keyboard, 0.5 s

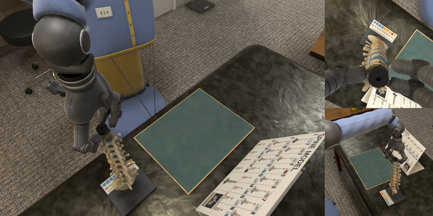R -156 463 285, 0 100 1, 32 -1 95, 31, tips 0 -28 158, 15 26 160, -15 26 160. Base. Camera 1551, -2 79 61, 100 3 0

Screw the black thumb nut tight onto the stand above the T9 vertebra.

> q54
